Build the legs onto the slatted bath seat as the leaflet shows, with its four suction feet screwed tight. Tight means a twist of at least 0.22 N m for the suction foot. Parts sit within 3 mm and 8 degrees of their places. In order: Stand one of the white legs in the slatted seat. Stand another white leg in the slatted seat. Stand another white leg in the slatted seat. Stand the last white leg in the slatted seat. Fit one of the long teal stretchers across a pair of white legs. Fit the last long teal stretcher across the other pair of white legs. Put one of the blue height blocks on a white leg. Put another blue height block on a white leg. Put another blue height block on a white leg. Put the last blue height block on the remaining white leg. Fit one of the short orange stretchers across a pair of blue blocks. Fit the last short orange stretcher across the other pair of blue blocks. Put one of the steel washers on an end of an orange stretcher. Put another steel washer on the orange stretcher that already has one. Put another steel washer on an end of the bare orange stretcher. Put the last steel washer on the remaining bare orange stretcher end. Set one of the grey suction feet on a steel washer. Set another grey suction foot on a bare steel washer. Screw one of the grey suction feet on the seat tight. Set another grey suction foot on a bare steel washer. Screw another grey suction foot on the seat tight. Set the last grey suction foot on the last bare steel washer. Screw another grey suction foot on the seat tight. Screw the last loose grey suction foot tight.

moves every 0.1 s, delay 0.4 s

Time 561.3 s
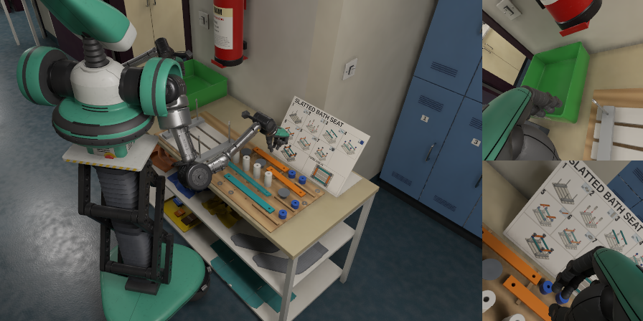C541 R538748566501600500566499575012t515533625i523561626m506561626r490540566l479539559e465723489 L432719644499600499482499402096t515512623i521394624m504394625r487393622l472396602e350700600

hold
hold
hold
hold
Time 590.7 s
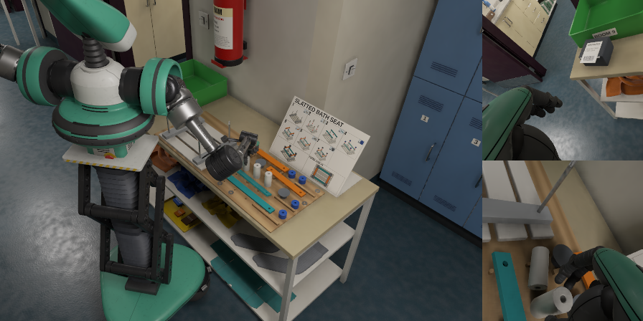C541 R510788590501600501510499600038t515520625i524573625m506574625r490540566l479539560e489710489 L310724625499600499483499402096t515512623i521394624m504394625r487393622l472396602e271626543

R500499500t501513496i499499499m500498498r500500497l500500497
R500491500t501511497i499496499m500496498r500500497
R500482500i499493499m500493498r500500497l501501497
R500476500r500500497
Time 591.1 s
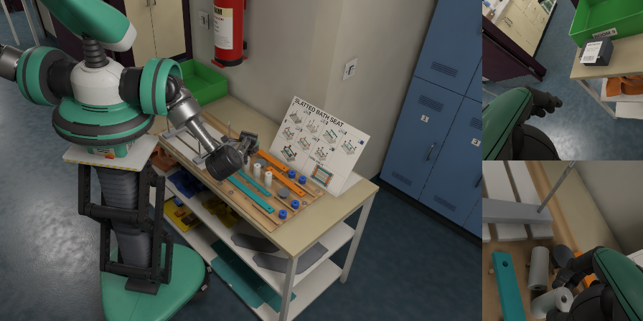C541 R510788590501600501510499600025t515526625i524565625m506567626r490540566l479539559e488710489 L310724625499600499483499402096t515512623i521394624m504394625r487393622l472396602e271626543

R500476500499500500500l501501498
R500483500r500501497l500500498
hold
Rt501511497i500495498r500501497l500500498
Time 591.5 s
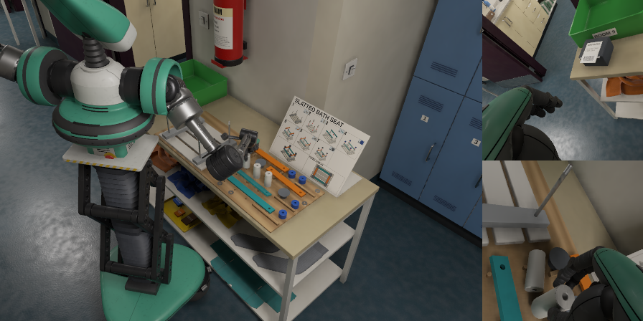C541 R510782590501600501510499600024t515528624i524566626m506568625r490540561l479540555e489708487 L311724625499600499483499402096t515512623i521394624m504394625r487393622l472396602e271626543

hold
hold
Rr500501499l500501499
hold
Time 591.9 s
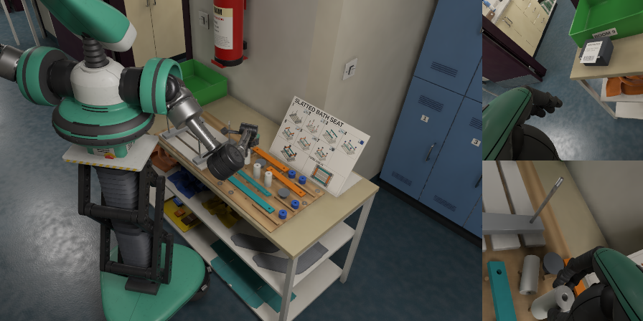C541 R510778589501600500510500600024t515528624i524565626m506567625r490541559l479540553e490707486 L310724625499600499483499402096t515512623i521394624m504394625r487393622l472396602e271626543

R501500500
Rr499501499l500501499
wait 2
R500488500
R500476500
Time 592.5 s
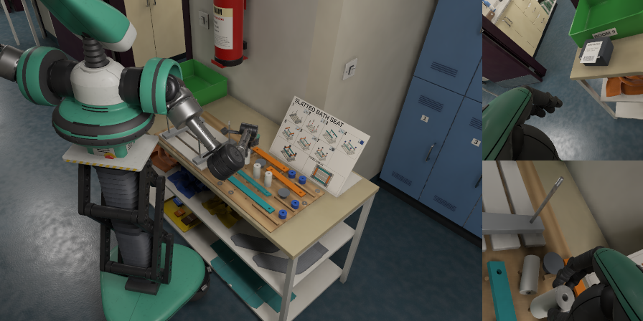C541 R510778589501600500510500600023t515528624i524565625m507567625r490542557l478541552e490707487 L310724625499600499483499402096t515512623i521394624m504394625r487393622l472396602e271626543

R500461500e503491492
R499451501
R496446505
R492448511
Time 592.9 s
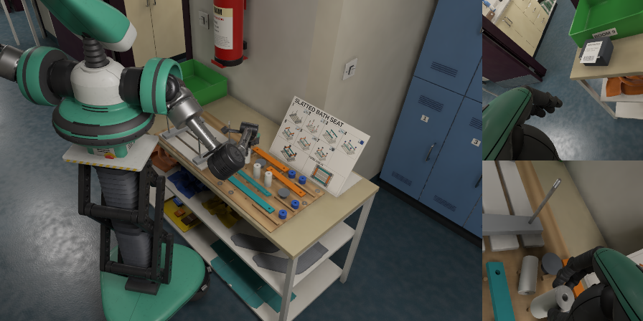C541 R510775590501600500510500600023t515528624i524565625m507567625r489543556l478542551e490706486 L311724625499600499483499402096t515512623i521394624m504394625r487393622l472396602e271626543

R483458523
R475470534500500500500
R470484542
R468494545501501500500
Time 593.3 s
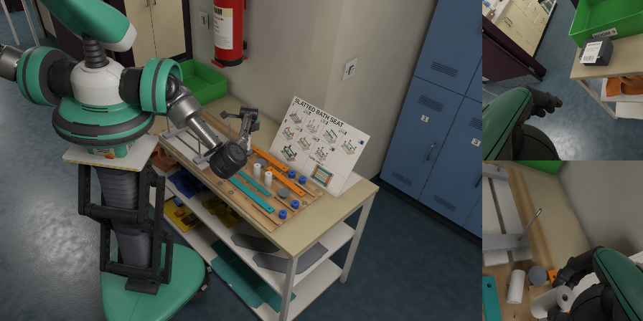C541 R508753591501600500510500600023t515528624i524565625m507567625r489543556l478542551e493702484 L310724625499600499483499401096t515512623i521394624m504394625r487393622l472396602e271626543

R466498545
R466499545501501500500
R466499545
R465499545
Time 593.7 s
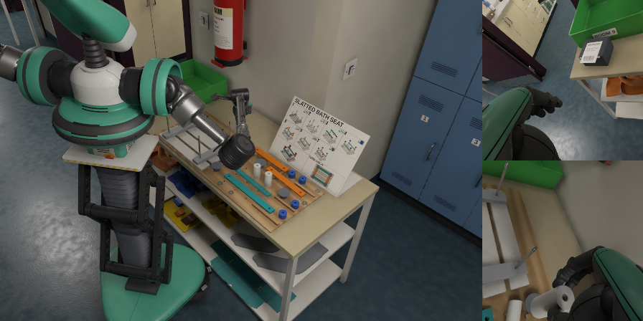C541 R499745604501600500510500600023t515528624i524565625m507567625r489543556l478542551e499702494 L310724625499600499483499401096t515512623i521394624m504394625r487393622l472396602e271626543

R464499546501501500500
R464499546
R464499546
R465499545
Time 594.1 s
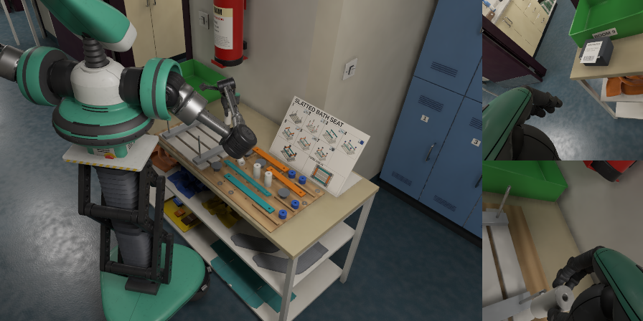C541 R484745625502600500511500599023t515528624i524565625m507567625r489543556l478542551e500709519 L311724625499600499483499402096t515512623i521394624m504394625r487393622l472396602e271626543

R464499545502500500500
R464499544
R464499545
R465499545501501499500
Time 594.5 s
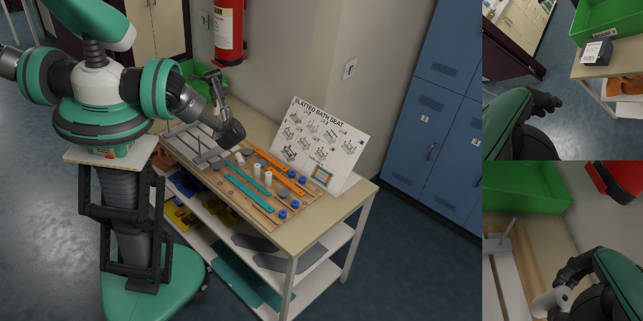C541 R472745641502600500512500599023t515528624i524565625m507567625r489543556l478542551e492714534 L310724625499600499483499402096t515512623i521394624m504394625r487393622l472396602e271626543

R465499545
R467500542
R474505532
R483511520
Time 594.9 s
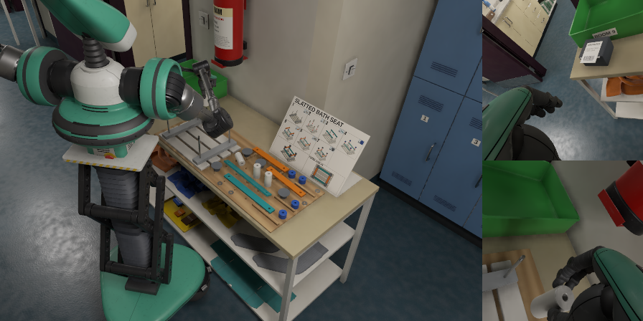C541 R457744662502600501513499599023t515528624i524565625m507567625r489543556l478542551e477714558 L310724625499600499483499401096t515512623i521394624m504394625r487393622l472396602e271626543

R492510508
R497504502
hold
R500500500501500500500
